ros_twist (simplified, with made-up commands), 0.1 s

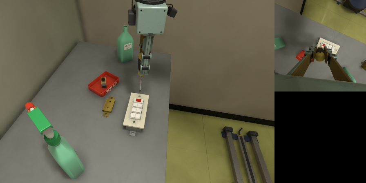R 942 -347 235, 0 -1 -100, -25 97 0, 31. Base. Camera 904 151 631, 7 -67 -74, -98 -17 5

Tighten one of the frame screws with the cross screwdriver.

twist: {linear: {x: 0.000, y: -0.007, z: -0.003}, angular: {x: 0.00, y: 0.02, z: 1.55}}
gripper: {position: 0.000}
cmd_vel: {linear: {x: 0.000, y: 0.000}, angular: {z: 0.00}}
